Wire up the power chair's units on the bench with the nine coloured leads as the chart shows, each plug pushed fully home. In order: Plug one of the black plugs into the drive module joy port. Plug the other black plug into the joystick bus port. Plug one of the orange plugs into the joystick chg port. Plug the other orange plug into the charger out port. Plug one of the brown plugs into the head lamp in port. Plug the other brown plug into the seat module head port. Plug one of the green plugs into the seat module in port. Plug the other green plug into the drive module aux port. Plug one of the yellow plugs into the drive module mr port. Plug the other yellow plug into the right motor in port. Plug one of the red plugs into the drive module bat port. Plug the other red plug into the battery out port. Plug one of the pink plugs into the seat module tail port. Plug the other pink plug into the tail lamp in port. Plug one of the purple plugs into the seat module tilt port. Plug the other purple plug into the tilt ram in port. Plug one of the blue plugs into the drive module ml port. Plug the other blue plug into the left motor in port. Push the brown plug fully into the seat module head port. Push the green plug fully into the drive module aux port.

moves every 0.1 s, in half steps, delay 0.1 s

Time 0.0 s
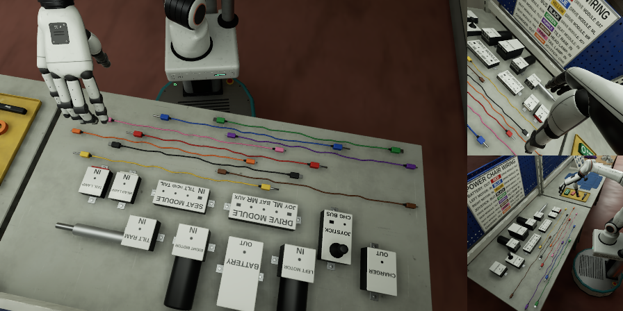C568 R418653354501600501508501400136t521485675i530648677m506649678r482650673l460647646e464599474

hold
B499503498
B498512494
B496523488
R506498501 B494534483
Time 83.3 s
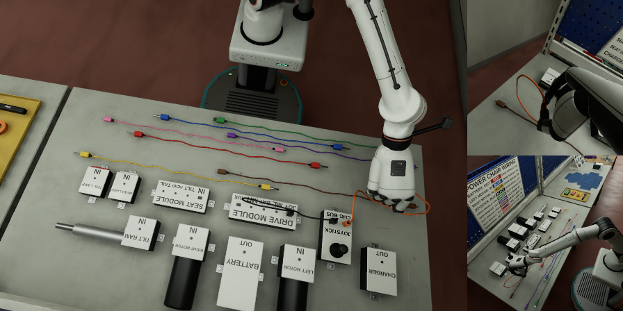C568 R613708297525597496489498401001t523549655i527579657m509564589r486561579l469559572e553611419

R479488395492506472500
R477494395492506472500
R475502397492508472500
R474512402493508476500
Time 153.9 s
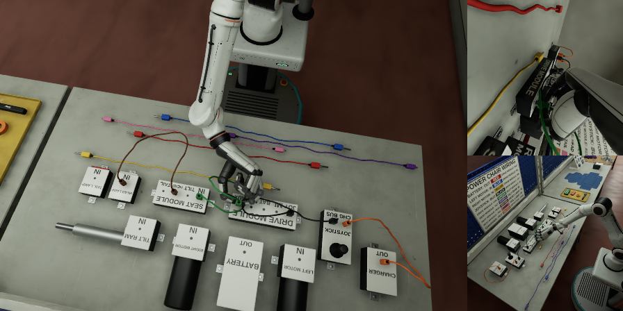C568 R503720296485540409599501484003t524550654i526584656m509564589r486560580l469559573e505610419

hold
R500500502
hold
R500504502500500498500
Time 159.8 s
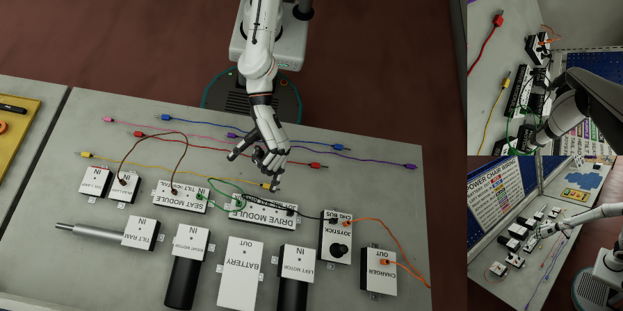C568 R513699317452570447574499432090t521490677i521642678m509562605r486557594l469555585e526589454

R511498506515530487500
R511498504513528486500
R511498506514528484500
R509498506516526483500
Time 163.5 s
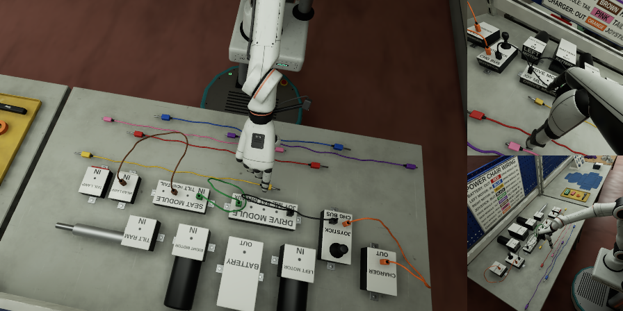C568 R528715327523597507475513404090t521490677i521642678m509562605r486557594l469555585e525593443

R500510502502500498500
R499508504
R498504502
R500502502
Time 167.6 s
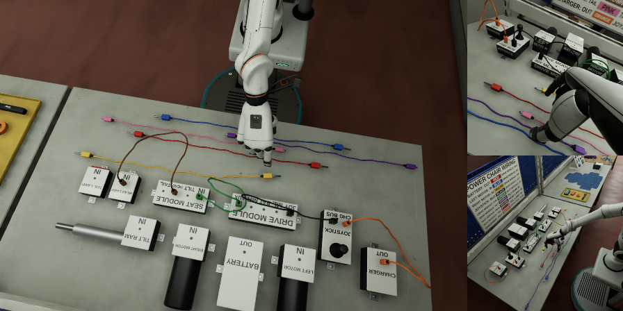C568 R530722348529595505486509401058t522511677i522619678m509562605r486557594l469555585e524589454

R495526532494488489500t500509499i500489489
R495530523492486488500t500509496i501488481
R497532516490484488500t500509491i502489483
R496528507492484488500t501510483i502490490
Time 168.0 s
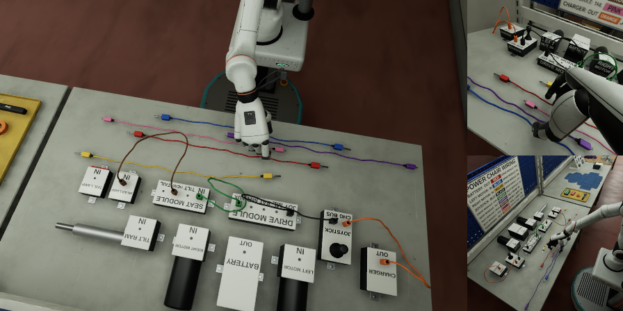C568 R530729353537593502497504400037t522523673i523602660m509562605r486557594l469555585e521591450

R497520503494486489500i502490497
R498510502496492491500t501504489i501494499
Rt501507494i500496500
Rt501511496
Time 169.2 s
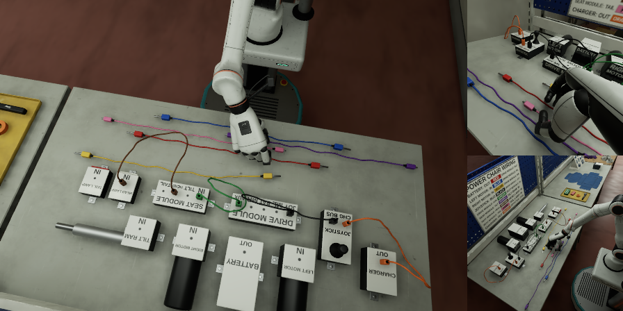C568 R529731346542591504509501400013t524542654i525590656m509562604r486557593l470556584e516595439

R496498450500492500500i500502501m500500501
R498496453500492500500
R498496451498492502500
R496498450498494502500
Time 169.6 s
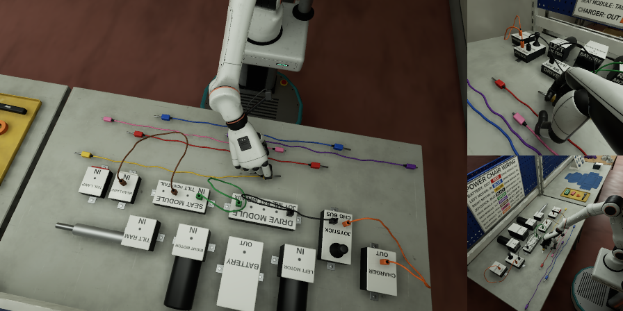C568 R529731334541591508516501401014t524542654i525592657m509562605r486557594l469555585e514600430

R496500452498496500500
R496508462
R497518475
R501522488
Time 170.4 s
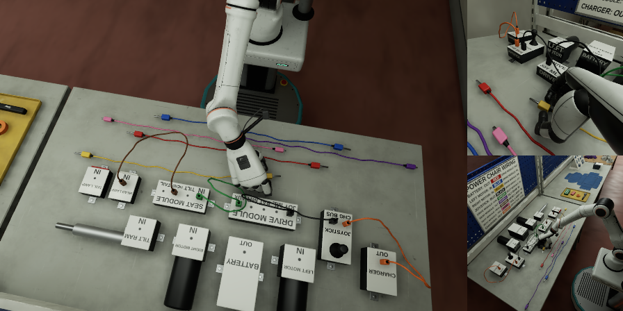C568 R528737325541591508518501402014t524542654i525592657m509562605r486557594l469555585e512606421

hold
Rt500503500i500497500
Rt500505500i500495500
Rt500505500i500495500
Ri501495500
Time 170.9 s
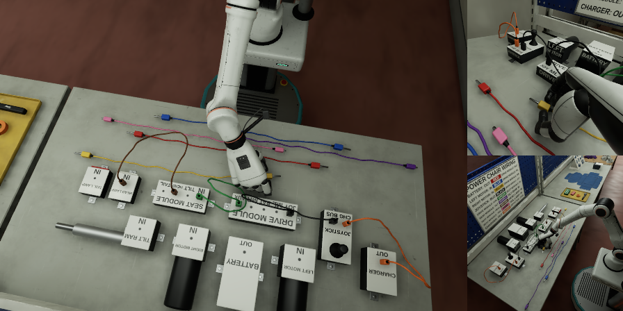C568 R528737325541591508517500402008t524545654i525589657m509562605r486557594l469555585e512606421

Rt500502500i501495500
Rt500502500i501495500
Rt500498500i500499499
Rt501504497i501494496m500500498r500500498l501500498
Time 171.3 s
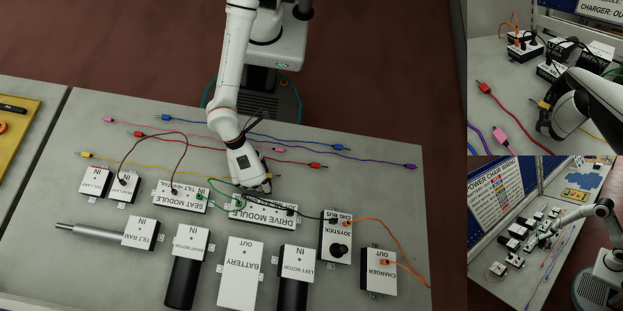C568 R528737325541591508517500402004t524547655i526584657m509562605r486557594l469555585e512606421

Rt502511494i502489493m500499495r500500496l501501496
Rt502516492i503485492r500500496
Rt501515494m500500495r500500496l501501496
Rt502515494i502485493m500500495r500500496l501501496
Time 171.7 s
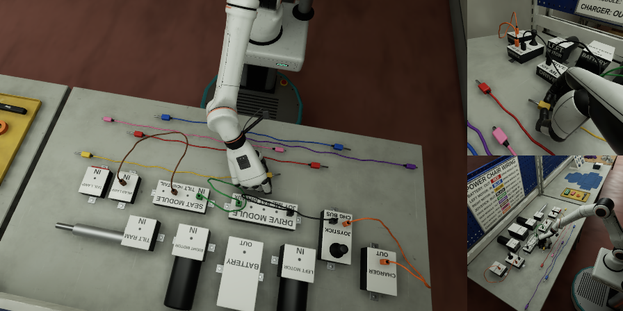C568 R528737325541591508517500402002t525548653i527582655m509561601r486557590l470556581e512606421

Rr500501496
Rm500500496r500501496l500501497
Rm500500496r500501496l500501497
R500496502
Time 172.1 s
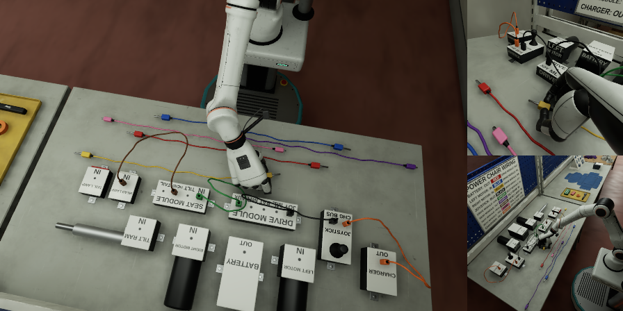C568 R528737325541591508517500402002t524548653i526582656m509561595r486558585l470558577e512606421

R501484506m500501496r500501496l500501497
R501470513498500502500
R502456519494500501500
R503446523494500501500m500502498r499502498l500501498
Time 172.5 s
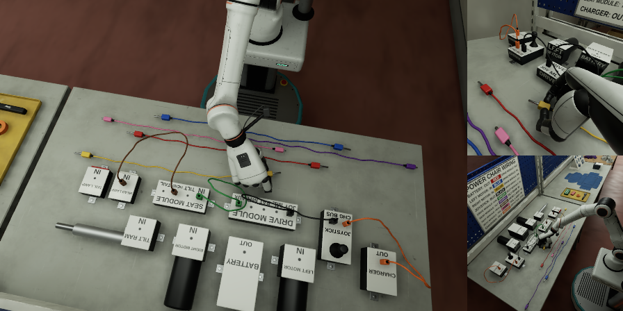C568 R528732326541591506517499402002t524548653i526582656m509562590r486558581l469559573e513602426

R505442524493500503500
R505444524493500503500
R505444524493500503500
R506442522493498503500
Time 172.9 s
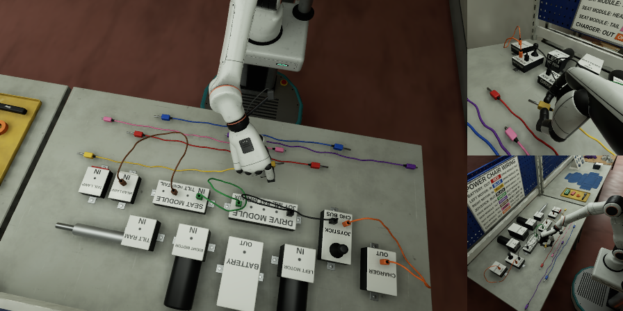C568 R529720331539592500517493402003t524548653i526582656m509564589r485560579l469560572e517595438

R510440521494494509500
R513442517497492516500
R521446507499488522500
R530450492499484526500
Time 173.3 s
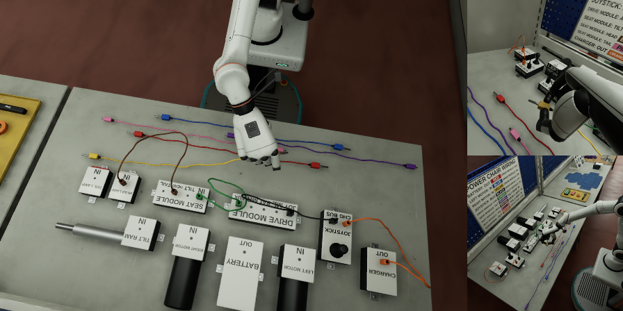C568 R531708334530595498521491403003t524548653i526582656m509564589r485560579l469560572e522591449

R540462476499484526500
R544476466499484524500
R548488465499484522500
R552492466499486522500
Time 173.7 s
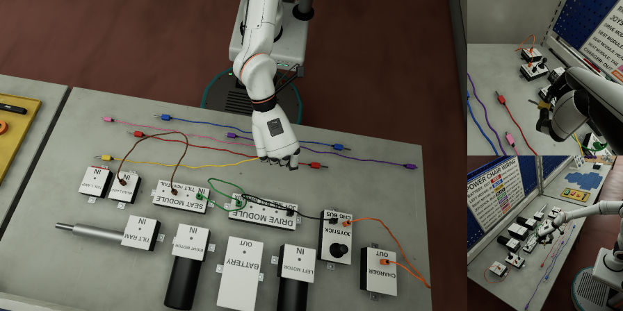C568 R539701329511599500535496406003t524548653i526582656m509564589r485560579l469560572e526591448

R555494471495490523500
R556496479491490523500
R558496486490488520500
R559496490488488518500
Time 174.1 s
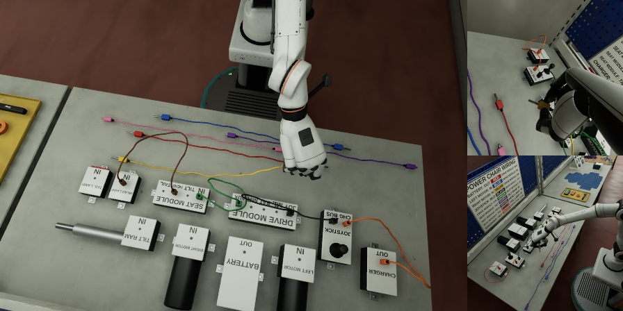C568 R550701322494600498543501410003t524548653i526582656m509564589r485560579l469560572e530592445

R555494491488488518500
R547490492486486517500
R511480486486488517500
R473472482486490517500
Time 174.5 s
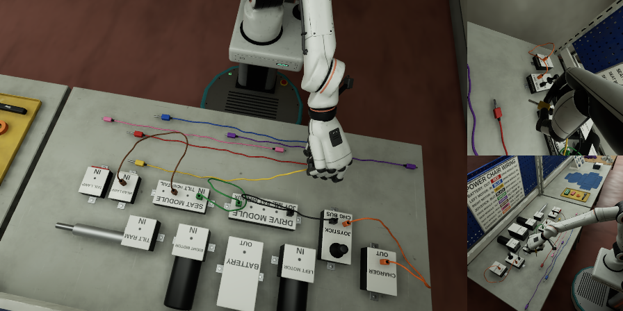C568 R560700319480597487552500415003t524548653i526582656m509564589r485560579l469560572e534592445

R453472482484490519500
R448474483483488521500
R450476483485486521500
R448478483485486521500
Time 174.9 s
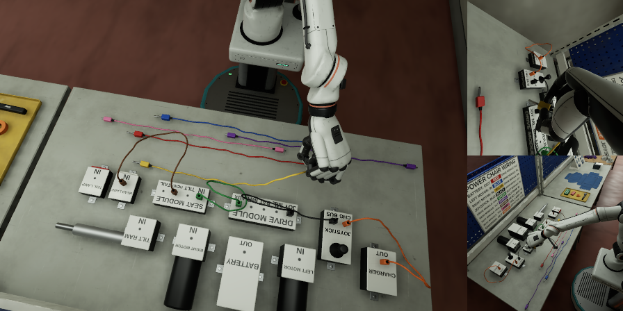C568 R550694313467591474559498420003t524548653i526582656m509564589r485560579l469560572e532591448

R446480482483486521500
R448480483481486521500
R446482482479488520500
R446486482479490520500
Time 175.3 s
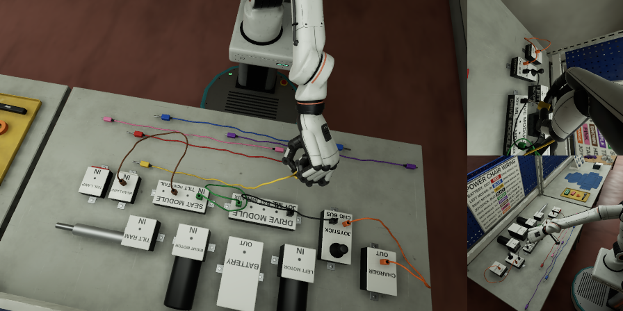C568 R539689308457581459568498427003t524548653i526582656m509564589r485560579l469560572e530590450

R445492482477490520500
R445494480475492519500
R443498478475496521500
R445502478473500523500
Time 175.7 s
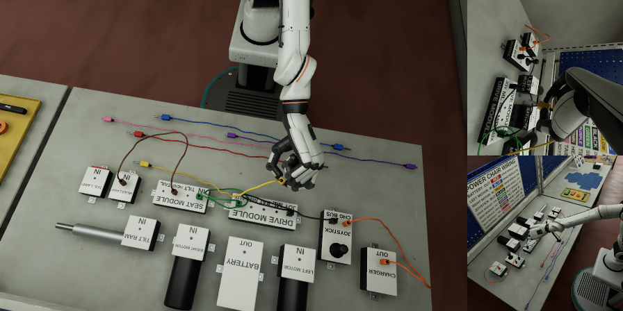C568 R527687302450565443573497432003t524548653i526582656m509564589r485560579l469560572e529591449

R445512478473504523500
R454520478473504523500
R463536482479506522500
R474548488488506518500
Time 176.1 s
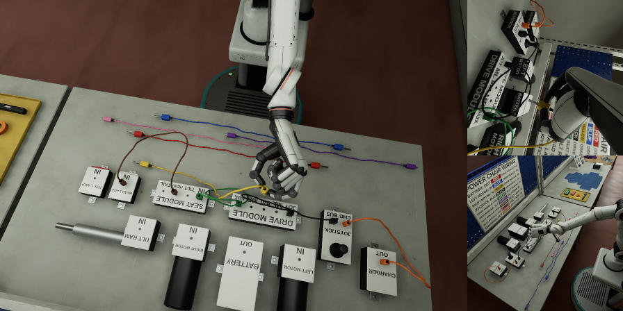C568 R516689297439544434572496431003t524548653i526582656m509564589r485560579l469560572e528594440

R485554495498504512500
R492558498505502505500
R496554501508500502500
R498548502506500499500
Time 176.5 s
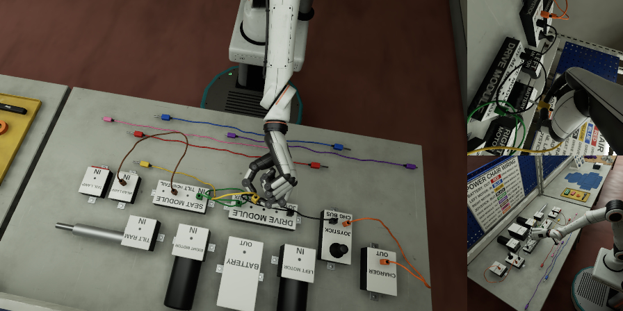C568 R512702295435539435571501430003t524548653i526582656m509564589r485560579l469560572e528598431

R500538502504500499500t502516494i503484492r500501500
R502528502504500499500
R500512502
Rt502517493i503483491
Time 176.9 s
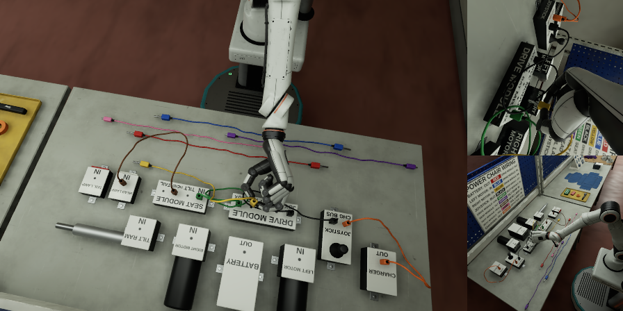C568 R512709295435542437571503430003t524549654i526582657m509564589r486561579l469560572e528600428

R499498504
hold
hold
hold
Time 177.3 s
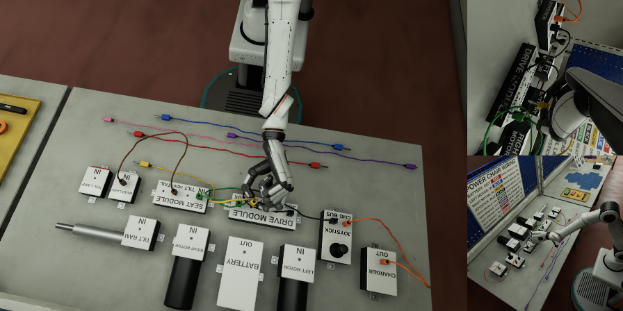C568 R512710295435542436571503430003t524549654i525582657m509564589r486561579l469560572e528600428

R498512502500504502500
R495524503502508502500
R497524503500506502500
R499516504
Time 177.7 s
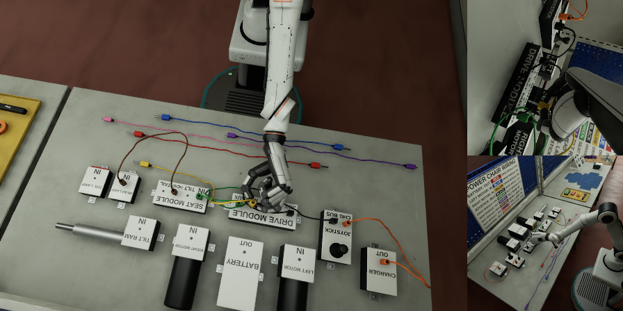C568 R511714295432541439568504427003t524549654i525582657m509564589r486561579l469560572e529602425

R499512504500502500500
R500512502
R500512500
R500510502
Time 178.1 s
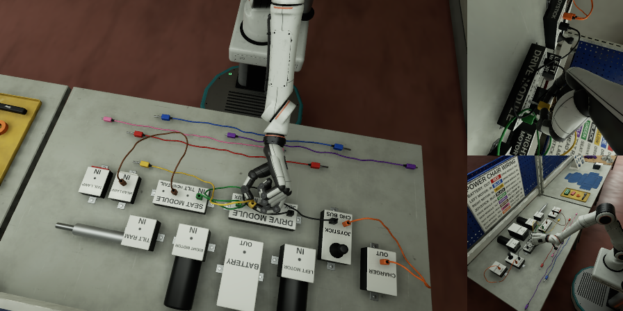C568 R512717296432541440567504426003t524549654i525582657m509564589r486561579l469560572e530603423

hold
hold
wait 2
R498502502
R498506502
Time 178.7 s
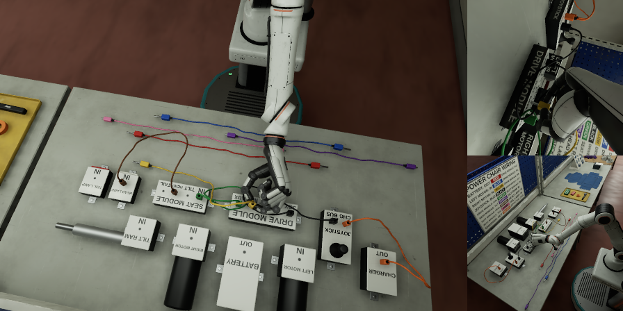C568 R512718296432541440567504426003t523549654i525582657m509564589r486561579l469560572e530604422

R498510502
R497512503
R497514505498500498500
R497516505497498497500
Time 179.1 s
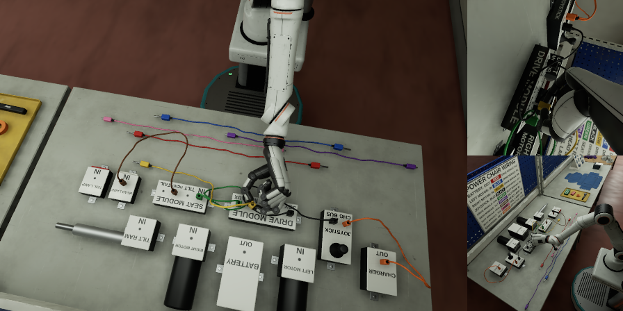C568 R512719296432541440567504426003t523549654i525582657m509564589r486561579l469560572e530605421

R495512503495498497500
R495514503497500495500
R497518503497500495500
R495522503497500497500
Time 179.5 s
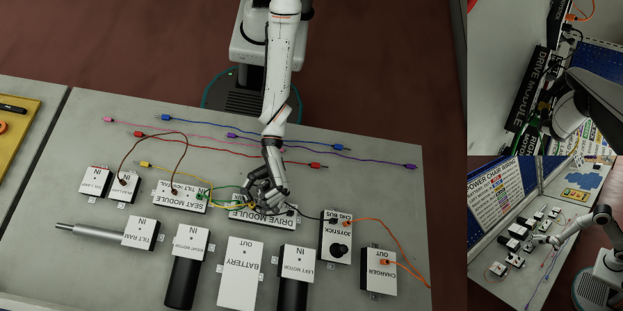C568 R511721296434541438568499427003t522549654i525583657m509564589r486561579l469560572e529606419

R495526503
R495528503
R495530503
R495528503
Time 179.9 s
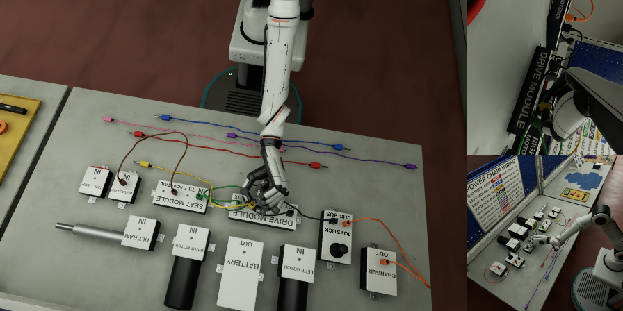C568 R511722296434541437568497427003t520549654i525583657m509564589r486561579l469560572e529607417

R495528503
R497524505
R497520505
hold
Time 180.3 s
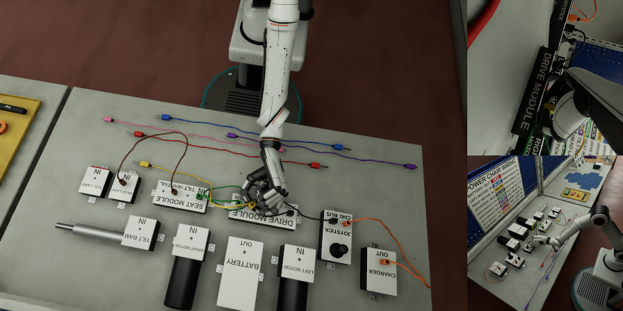C568 R511724296434540437568497427003t520549654i525582657m509564589r486561579l469560572e529608416

hold
R499520506
R501522506
R501520506
hold
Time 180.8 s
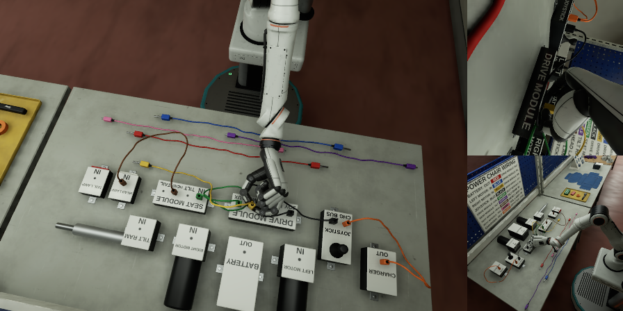C568 R511725296434540437568496427003t520549654i525582657m509564589r486561579l469560572e529608416

hold
R499508504502500500500t506515494i503485492m500500501r500500501l501499501
R498500500t505508497i501493496m500498507r500497504l501499502
R498500500t504499500i500503499m500498514r500497509l502495507
R500496500500500502500t504496501i499506500m500500511r500498507l501497511
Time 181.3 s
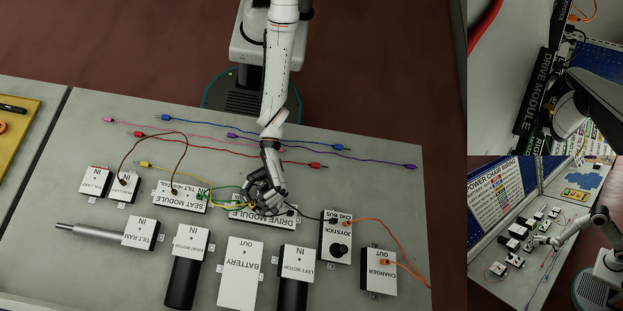C568 R511725295434541437568497427002t521549654i526582657m509563593r486559582l469559574e529608417

R500482502502498502500t504496501i499507500m500500508r500499505l501498509
R500466502503496505500t503496501i499506501r500500503
R500458502505494505500i499504500m499500503r500500503l500500502
R500462502505494503500t499500500m499500502r500500503
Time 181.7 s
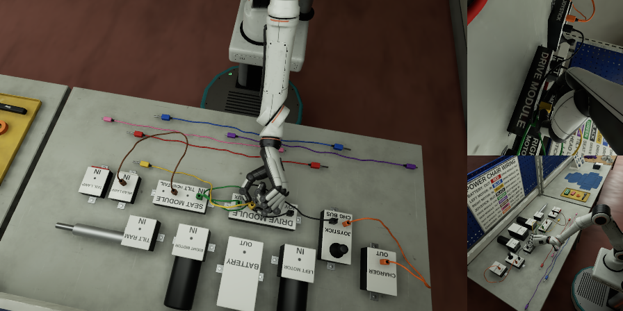C568 R512720295435541436570500429010t525544655i525589657m509562604r486557590l470556584e528605421

R498474502t499501500i500499500r500500503
Rr500500503
Ri500498500
hold
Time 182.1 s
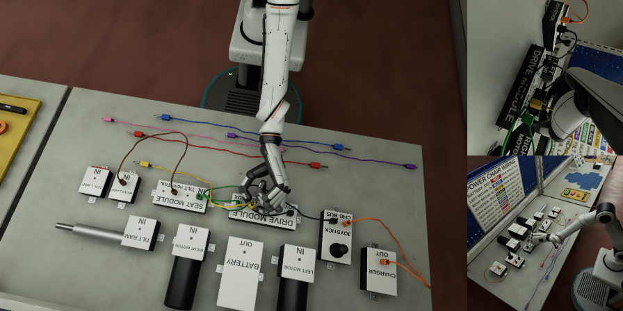C568 R511716295436541435571502430010t524545655i525590657m509562605r486557593l469556584e528603423

Rt500502500i500497500
Rt500504500i501495500
Ri501495500
Rt500503500i501494500
Rt500503500i500495500
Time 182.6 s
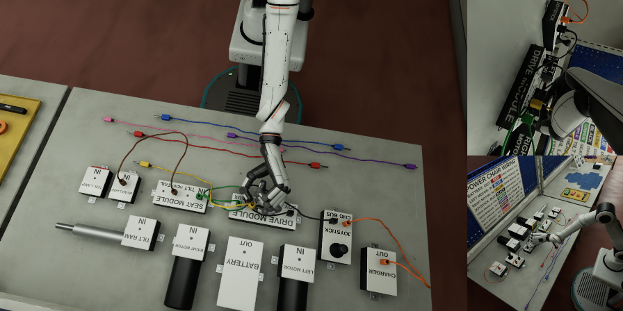C568 R511716295436541435571502430003t525548655i526585657m508562605r486557594l469556584e528603423

Ri500495500
Rt500503500i500494500
Rt500499499i501494499
Rt500500499i500499499
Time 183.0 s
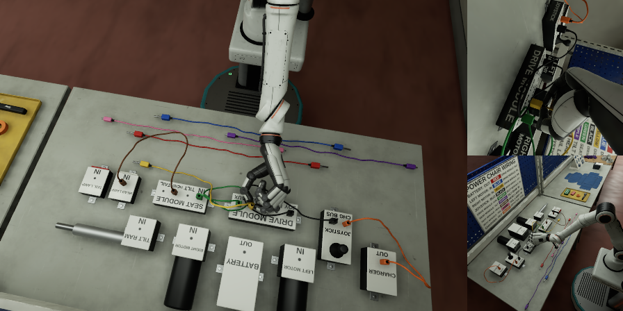C568 R511716295436541435571502430000t524550656i526580658m508562605r486557594l469556584e528603423

Rt501506497i501494496m500500498r500500498l501500499
Rt502513494i502489493m500500495r500500496l501501496
Rt502518492i503484491r500500496
Rm500500495r500500496l501501496
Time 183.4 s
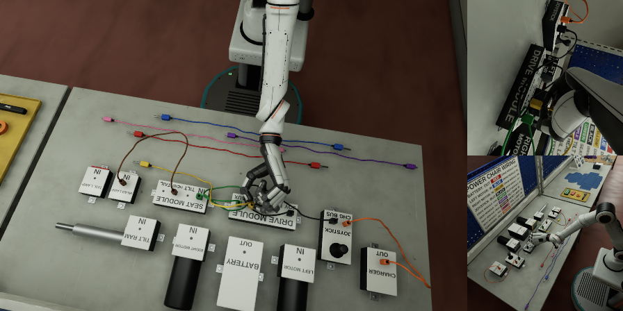C568 R511716295436541435571502430000t524550655i526580657m509562601r486557590l470556581e528603423

Rm500500496r500500496l501501497
Rm500500496r500500496l501501497
Rm500500496r500501496l500501497
Rm500500496r500501496l500501497
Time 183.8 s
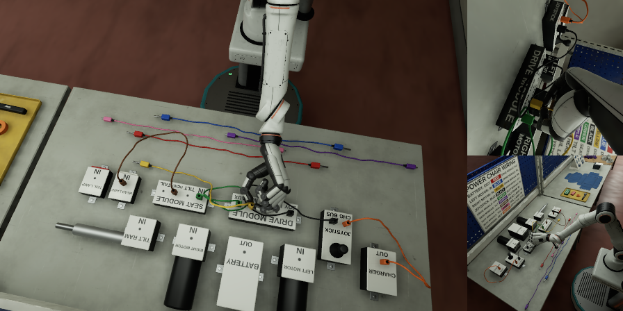C568 R511716295436541435571502430000t524550655i526580658m509562596r486557586l470558577e528603423

R500502502m500500496r500501496l500501497
R500506502498500498500m500500496r499501496l500501497
R499508504497500495500
R497512503497500495500m500501497r499502498l500501498
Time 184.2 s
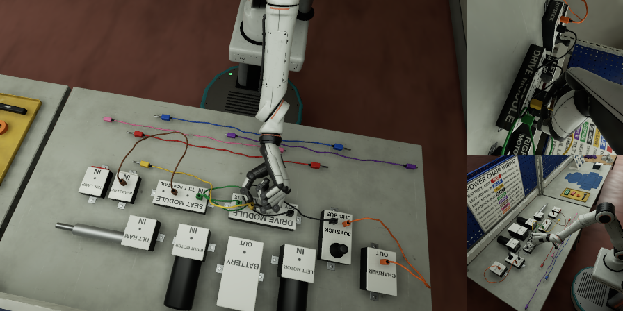C568 R512716295436541435571499430000t523550655i526580658m509562591r486559581l469559574e528603423

R497516503497500497500
R499520504498500498500
R497522503t505517491m500501500r500502499
R497522503
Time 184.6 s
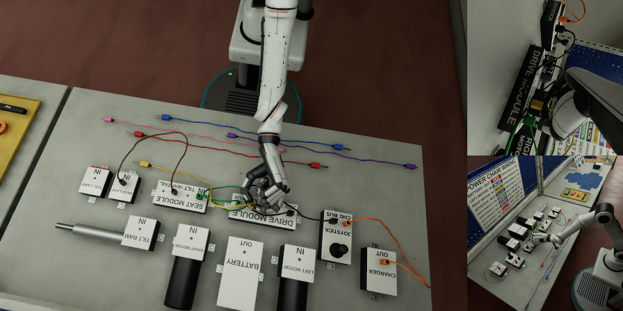C568 R511717295437541434572497430000t521550655i526580658m509563589r486560580l469560572e527604421

R497522503
R497522503
hold
hold
